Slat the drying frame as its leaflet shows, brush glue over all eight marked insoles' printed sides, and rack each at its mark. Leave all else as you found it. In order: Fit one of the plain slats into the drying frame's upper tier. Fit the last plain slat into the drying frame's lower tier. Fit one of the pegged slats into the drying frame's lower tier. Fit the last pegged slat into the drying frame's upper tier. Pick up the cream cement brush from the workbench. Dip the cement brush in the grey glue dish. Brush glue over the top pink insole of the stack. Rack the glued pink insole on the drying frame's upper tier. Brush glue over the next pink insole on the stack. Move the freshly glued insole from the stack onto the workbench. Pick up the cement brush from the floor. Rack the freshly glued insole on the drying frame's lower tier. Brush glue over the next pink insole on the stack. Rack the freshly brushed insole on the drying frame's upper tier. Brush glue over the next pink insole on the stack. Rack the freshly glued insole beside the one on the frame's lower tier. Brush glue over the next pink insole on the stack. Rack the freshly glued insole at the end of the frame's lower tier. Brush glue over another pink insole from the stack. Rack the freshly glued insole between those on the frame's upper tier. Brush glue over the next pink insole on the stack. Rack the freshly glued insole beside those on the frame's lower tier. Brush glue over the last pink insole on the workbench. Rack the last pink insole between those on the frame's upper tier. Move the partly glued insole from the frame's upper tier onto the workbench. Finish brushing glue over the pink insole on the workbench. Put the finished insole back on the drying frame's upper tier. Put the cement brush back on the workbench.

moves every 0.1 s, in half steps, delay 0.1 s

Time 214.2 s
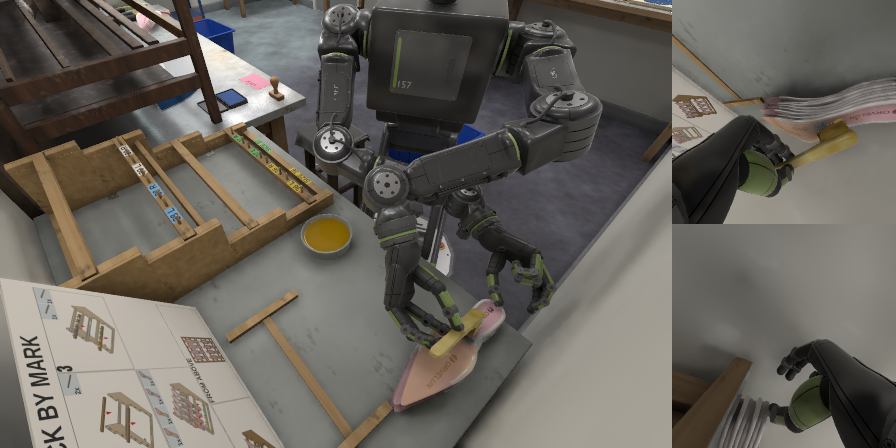C548 R577635321474527407595491471041t514519624i523574625m506575625r490540566l479539560e498610405 L542612302567508426551423538004t514459622i521442628m502439626r488439623l472435610e592571362

L505502494500498500500
L456496456507500492500
L437488445509500489500
L446484450508500491500
L489490485501502498500m502503498
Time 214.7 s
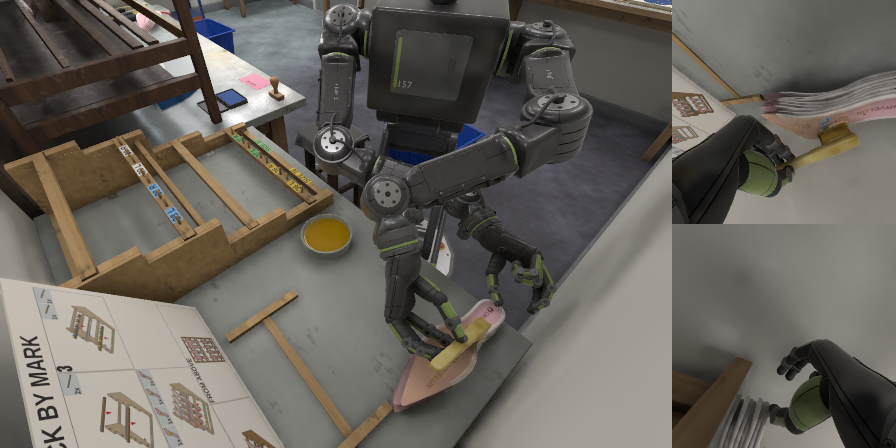C548 R577635321474527407595490471040t514519624i523574625m506575625r490540566l479539560e498610405 L535611293568508427546419535004t514461623i522444627m503440626r488439623l472435610e579573366

L537498524493502505500m502504497
L568504544489500509500m502505497
L574510549491500511500m501506497
Rt507498501 L534508525m500505498
L475500483504498495500m499505499
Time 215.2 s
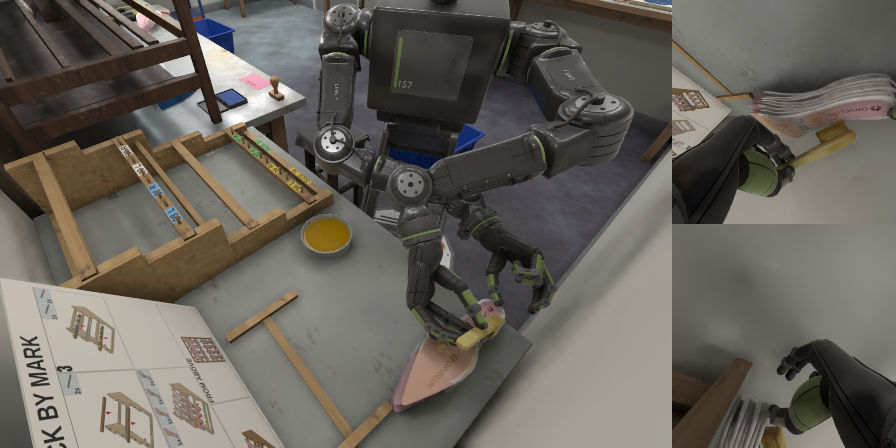C548 R577635321474527407595491471042t514518624i523574625m506575625r490540566l479539560e498610405 L547613301567508426552424539003t514461623i522444627m505442625r488441622l472435610e597571361

L436494458508498491500
Rt508500500 L432486454508500491500
L457484470505502494500
L506492508500502500500
L547502538493500508500
